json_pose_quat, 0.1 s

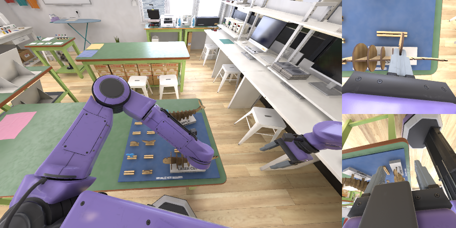R 404 -381 243, -10 41 -91, -97 -24 0, 70. L 388 -44 189, 44 4 -90, 9 -100 0, 3. Base. Camera 127 15 761, 65 13 -75, 20 -98 0
{"right": {"position": [0.404, -0.381, 0.243], "rotation": [0.132, -0.769, 0.602, 0.170], "gripper": 0.070}, "left": {"position": [0.388, -0.044, 0.189], "rotation": [0.011, -0.974, -0.041, -0.224], "gripper": 0.003}, "base": [0.000, 0.000, 0.000]}

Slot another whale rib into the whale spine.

{"left": {"position": [0.358, -0.069, 0.189], "rotation": [0.027, -0.968, -0.109, -0.223], "gripper": 0.000}}
